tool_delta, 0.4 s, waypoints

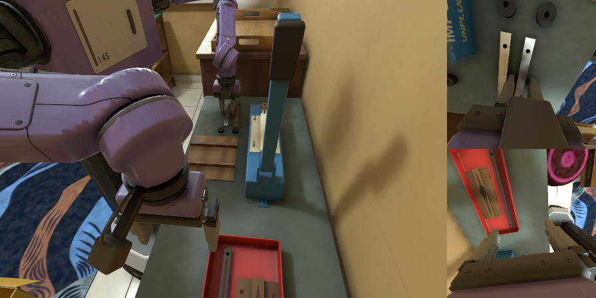R -80 328 170, 0 100 0, -99 0 12, 94. L -4 509 781, 0 100 0, -99 0 12, 30. Base. Camera 524, -3 67 74, 100 4 0

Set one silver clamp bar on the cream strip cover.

R500500500 L500500500500500500479 B500500500
